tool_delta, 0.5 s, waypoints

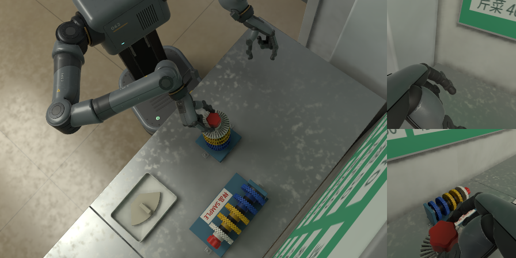R -100 1280 421, 64 77 -3, -13 7 -99, 29, tips 16 15 124, 26 76 125, 6 45 63, -14 42 56. L 79 1261 641, -6 72 -69, -100 -9 -1, 37, tips 17 -10 123, 27 -83 125, 6 -44 75, -13 -40 67. Base. Camera 1534, -12 95 29, 99 12 0

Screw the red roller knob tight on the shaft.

R504501501519487468504t501498500i500504500m500499510r500498509 L500500500500500500499t500500500i500500500m500500500r500499499 B500500501
